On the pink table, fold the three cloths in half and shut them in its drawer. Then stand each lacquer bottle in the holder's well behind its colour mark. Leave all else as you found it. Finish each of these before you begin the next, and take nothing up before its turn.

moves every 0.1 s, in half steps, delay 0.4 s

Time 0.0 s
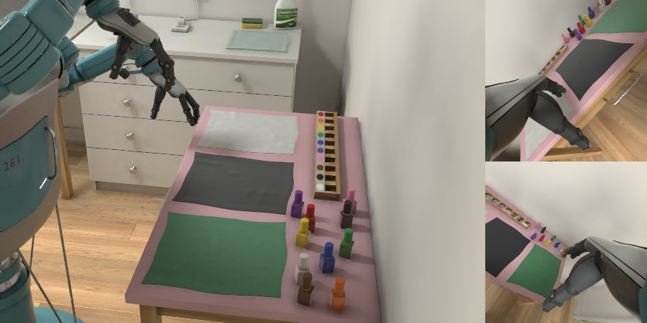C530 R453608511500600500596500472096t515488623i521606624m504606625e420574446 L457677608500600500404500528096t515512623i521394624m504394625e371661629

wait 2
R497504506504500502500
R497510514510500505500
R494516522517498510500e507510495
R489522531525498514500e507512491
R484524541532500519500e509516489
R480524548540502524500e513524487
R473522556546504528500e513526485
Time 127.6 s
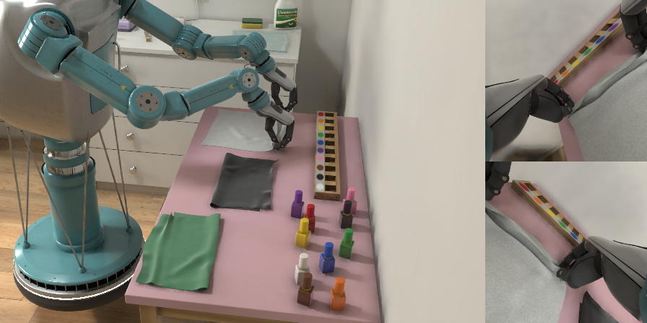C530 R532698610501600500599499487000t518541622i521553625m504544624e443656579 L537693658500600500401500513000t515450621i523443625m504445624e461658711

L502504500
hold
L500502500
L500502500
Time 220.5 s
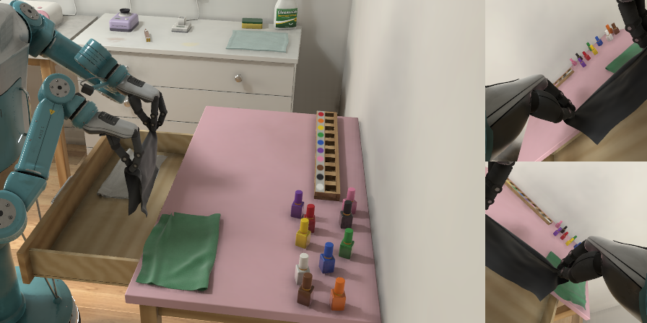C530 R442666522522597497597478487000t515543624i522553626m504549626e388667473 L448666569522598497403522513000t513460625i521453625m505451625e412665637

hold
hold
hold
hold
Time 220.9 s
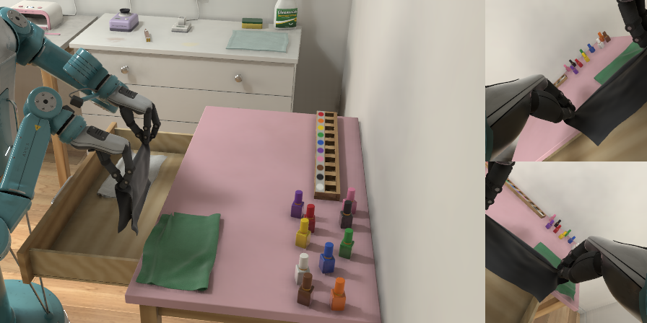C530 R440666508522597498597478487000t515543624i522553626m504549626e386667457 L446666555522598497403522513000t513460625i521453625m505451625e410665621

hold
hold
hold
hold
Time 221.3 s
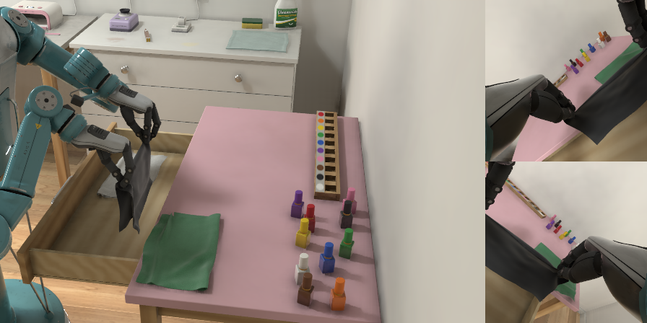C530 R440666509522597497597478487000t515543624i522553626m504549626e386667458 L446666556522598497403522513000t513460625i521453625m505451625e410665622

hold
hold
hold
hold
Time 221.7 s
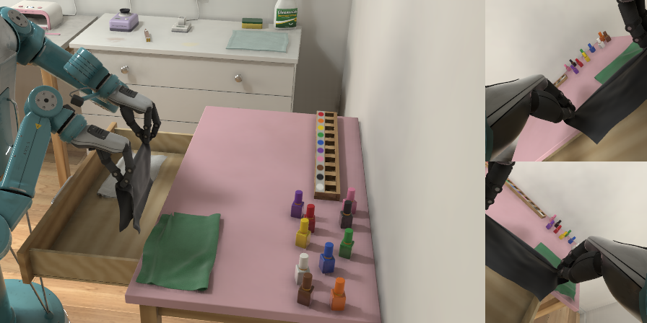C530 R440666509522597497597478487000t515543624i522553626m504549626e386667457 L446666556522598497403522513000t513460625i521453625m505451625e410665621

R502508500500500502500 L502508500
R504516500 L504516500500500502500
R506520501500500504500 L506520503502500504500
R506522501 L508520503502500504500
R506524503502500504500 L508524503500500504500
R506526501502500504500 L506526503500500504500
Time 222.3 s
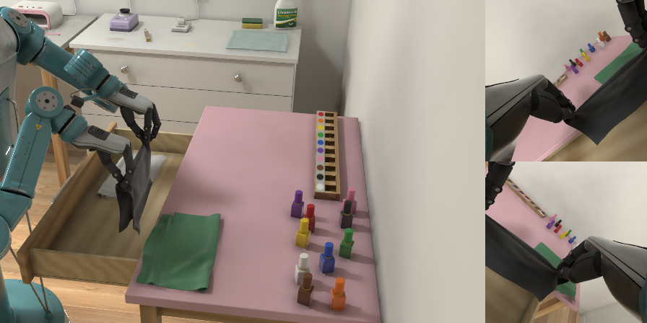C530 R440667509522598497597478487000t515543624i522553626m504549626e386667457 L446667556522598497403522513000t513460625i521453625m505451625e410666622

R506526501502500504500 L506528501500500504500
R506530499500500504500 L506530501502500504500
R508532499500500504500 L508532501502500504500
R508532501500500504500 L508532501500500504500
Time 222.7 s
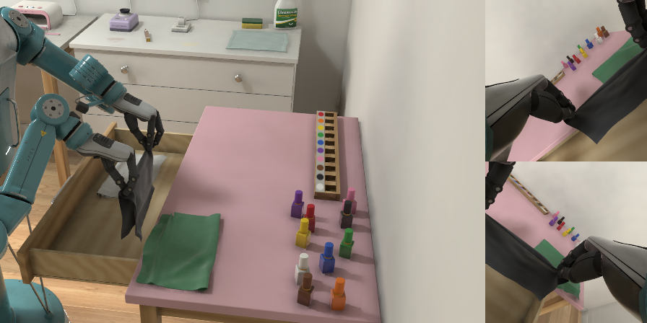C530 R442672509519598498597481487000t515543624i522553626m504549626e384668457 L448672557519598497403519513000t513460625i521453625m505451625e408667623

R508534499501500506500 L508534499500500504500
R506536499 L508536499502500504500
R508538499500500504500 L508538499502500504500
R506538499500500504500 L506536501500500504500
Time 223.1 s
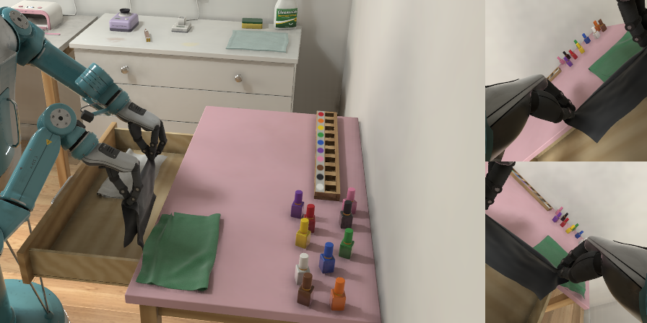C530 R443678509516599498598484487000t515543624i522553626m504549626e382670457 L449678557515599498402515513000t513460625i521453625m505451625e406669624

R502536498502500504500 L500534502500500504500
R494532499 L494532501e491504509
R480528502 L482530502
R470526503500500500500e479508490 L469526505
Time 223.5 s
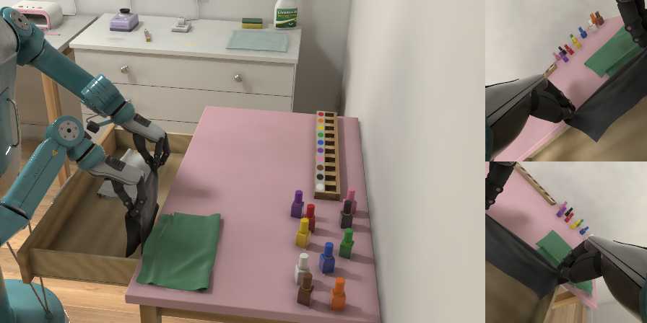C530 R445686509512599498598488487000t516543624i522553626m504548626e379672457 L451686556512599499402512513000t513460625i521453625m505451625e404671625

R465524505 L463524505500500502500
R466524503500500502500 L465524505
R466526503 L468526503
R467526505500500502500 L468526503
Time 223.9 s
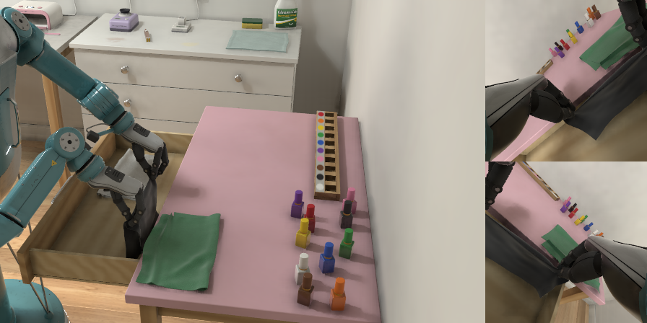C530 R443692510511599499599489487000t516543624i522553626m504549626e376674457 L449692557511599499401511513000t513460625i521453625m505451625e401673627

R467526505 L467524505500500502500
R468524503500500502500 L467524505
R468524503 L467526505
R470526503 L470526503
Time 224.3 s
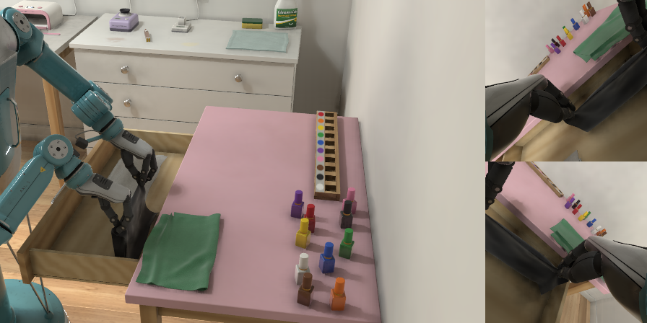C530 R435698511510600499599490487000t516543624i522553626m504549626e371677455 L441698558510600499401510513000t513460625i521453625m505451625e396676629

R469526505 L470526503
R470526503 L469528505
R472526503 L471526505
R474528504e481504492 L472526503e485504511
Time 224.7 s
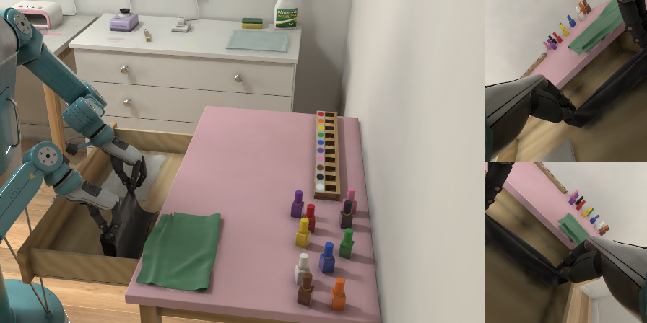C530 R428703511509600499599491487000t516543624i522553626m504548626e365679454 L434703559509600498401509513000t513460625i521453625m505451625e391678632

R474526504 L474526504
R474524504 L476526504502500502500
R474526502500500502500 L476524504
R476526502 L476526502
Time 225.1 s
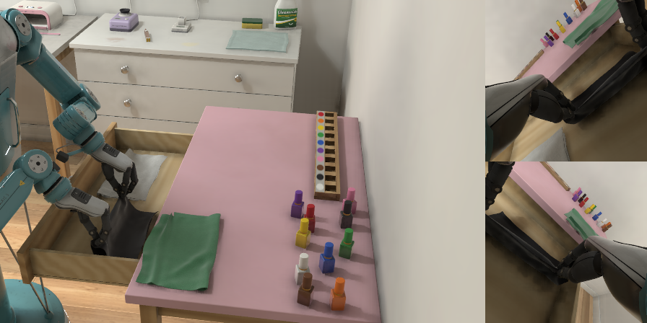C530 R421709512509600499599491487000t516543624i522553626m504548626e360681453 L427709560509600498401509513000t513460625i521453625m505451625e386680634

R480524502 L478524502500500502500
R480522502500500502500 L478522504
R478518502i496472485 L480518504
R478512502 L480514504
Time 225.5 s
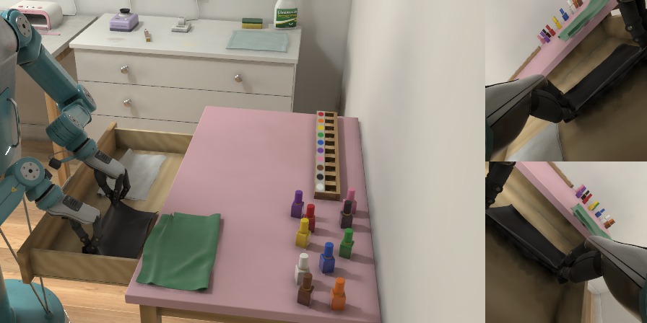C530 R416714513508600499599492487000t516543624i522553626m504548626e355682452 L422714560508600499401508513000t513460625i521453625m505451625e383681636

R478508504 L478508504
R478508504 L478506502
R478506502 L480506502
R482504500 L482504502
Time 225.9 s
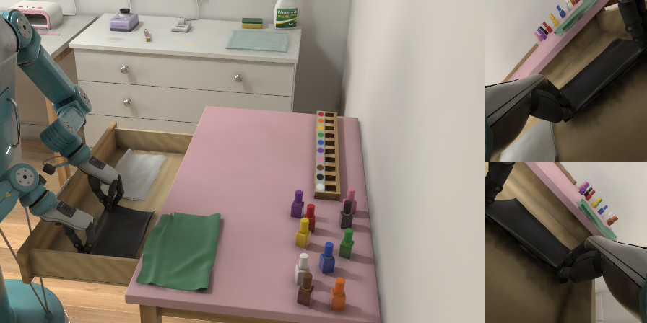C530 R411718514507600499599493487000t516543624i522553626m504548626e351683452 L417719561507600499401507513000t513460625i521453625m505451625e379682637

R490502501 L488502501
hold
R500500500
hold
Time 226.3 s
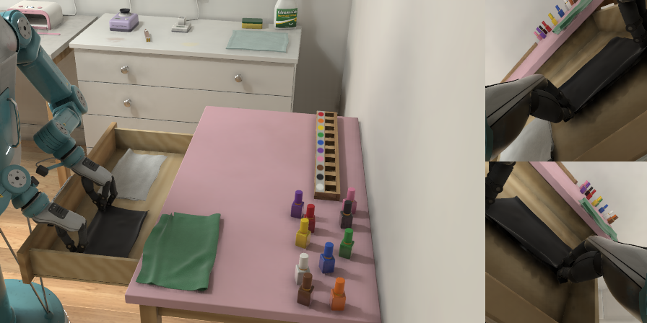C530 R407720514507600499599493487000t516543624i522553626m504548626e348684452 L413720561507600499401507513000t513460625i521453625m505451625e376683638

hold
hold
hold
hold
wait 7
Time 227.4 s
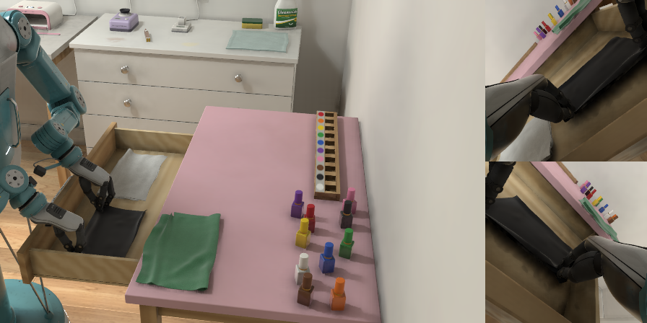C530 R406720514507600499599493487000t517543624i522554626m504547626e347684452 L412720561507600499401507513000t513460625i521453625m505451625e375683638

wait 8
L500500502
R496500500502500502500 L498500502500500502500
R492502501 L494502501
R490502501500500504500 L490502501502500504500
R490502501500500504500e504498498 L490500501502500504500
R490502501502500504500 L490500501502500504500
R490502501502500504500 L490502501500500504500e504498502
R490500501500500504500 L490502501500500504500
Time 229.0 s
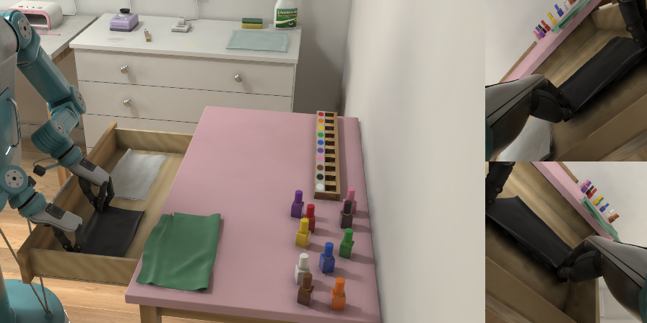C530 R405720514506600499599494487000t517543624i522554626m504547626e347684452 L411720562506600499401506513000t513459625i521453625m505451625e375683638

R492500501 L492500501
R494500499500500502500 L494500501502500502500
R498500500
hold
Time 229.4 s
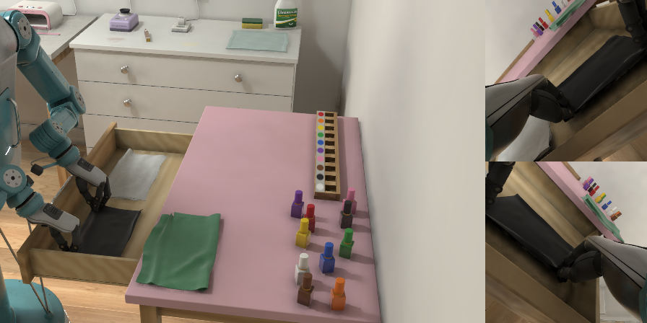C530 R402721515503600500599497487000t517543624i522554626m504547626e347683451 L409721562503600499401503513000t513459625i521453625m505451625e374683638

hold
R504490498500500498500 L506490501
R508480499 L510480499498500498500
R512474497500500498500 L512472499
R514470497500500496500 L512470499500500496500
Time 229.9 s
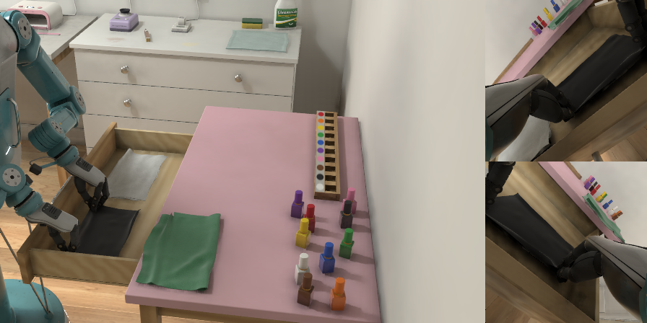C530 R402721515502600500599498487000t517543624i522554626m504547626e346684452 L408721562502600500401502513000t513459625i521453625m505451625e374683638

R516466497498500496500 L516468497500500496500
R518464498498500496500 L518464498500500496500
R520462498498500496500 L520462498500500496500
R522462498 L522462498500500496500
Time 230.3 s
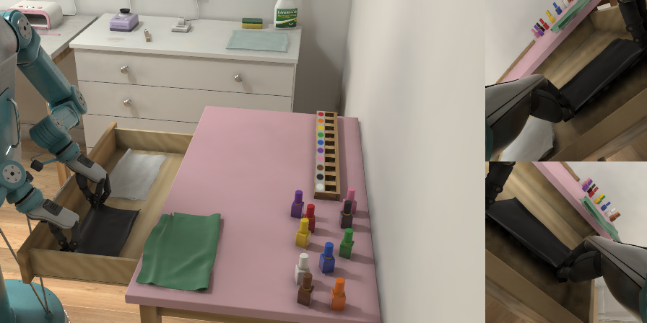C530 R403717515503600500599497487000t517543624i522554626m504547626e348684452 L409717562503600499401503513000t513459625i521453625m505451625e376683638

R524460496500500496500e530492503 L526460496498500496500e529492491
R526458496 L526460496498500496500
R529458495498500496500 L528458497500500496500
R530458497498500496500 L530456497500500496500
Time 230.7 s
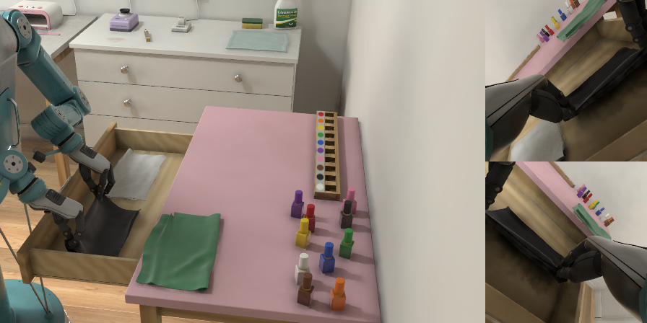C530 R407709514506600499599494487000t517543624i522554626m504547626e351683453 L413710561506600499401506513000t513459625i521453625m505451625e379683636

R535458495498500496500 L533458495500500496500
R535458495500500496500 L535460495500500496500
R537462495500500496500 L539462495
R539464495 L539464495500500496500
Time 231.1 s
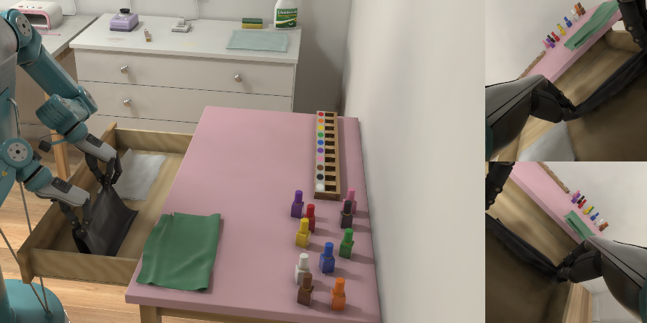C530 R413701513508600499599491487000t517543624i522554626m504547626e358682454 L419701561509600499401509513000t513459625i521453625m505451625e385681633

R543466494498500498500e538482503 L541466496
R543468494e538480501 L543468496498500498500
R545472494500500498500 L547472494498500498500
R545478494500500496500 L545478494e529482493
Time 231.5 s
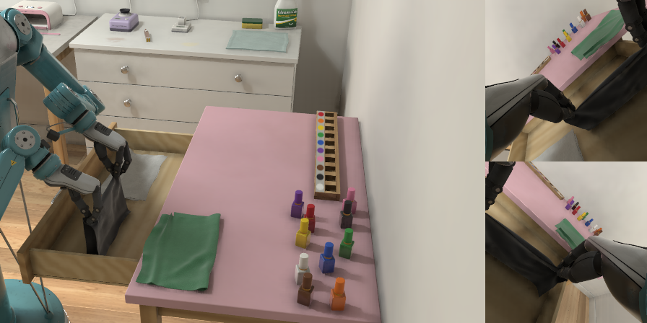C530 R420692512511599499599489487000t517543624i522554626m504547626e365680456 L426692560511599499401511513000t513459625i521453625m505451625e391679629

R545486494 L545486494500500498500
R543494494 L545494496
R543500494 L543500496
R541502494 L541502496
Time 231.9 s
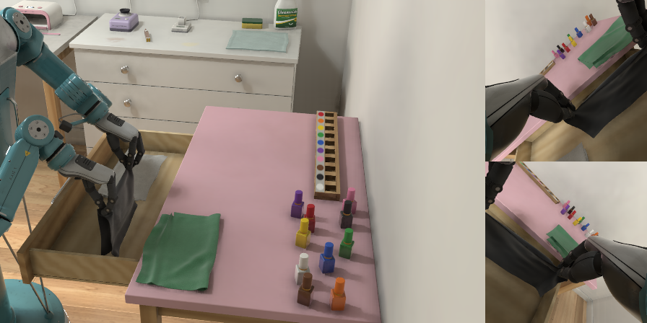C530 R429685511512599498598487487000t517543624i522554626m504547626e373677457 L436685559513599498402513513000t513459625i521453625m505451625e397676626

R537502493 L539500495
R535500495 L535500495
R533500495 L530502497
R526502496 L526502498
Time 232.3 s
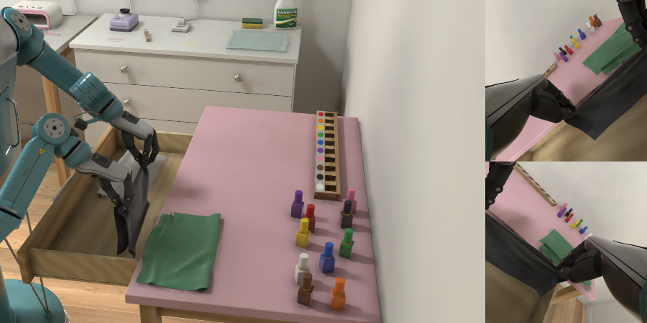C530 R439684510514599498598486487000t517543624i522554626m504547626e377674458 L445684557513599498402513513000t512459625i521453625m505451625e401673625

R514502497 L516502499
hold
R500500498 L500500500
hold
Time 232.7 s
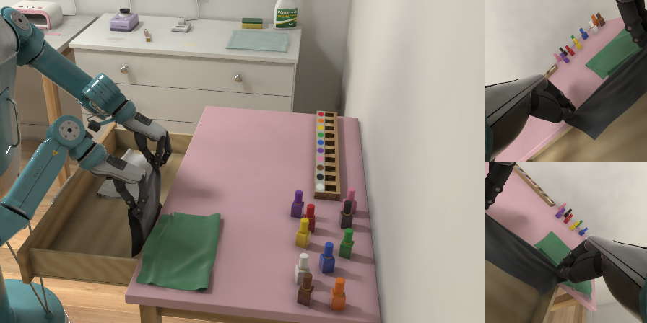C530 R446684509514599498598486487000t517543624i522554626m504547626e379673459 L452684556513599498402513513000t512459625i521453625m505451625e403672624

hold
R500500500
hold
hold
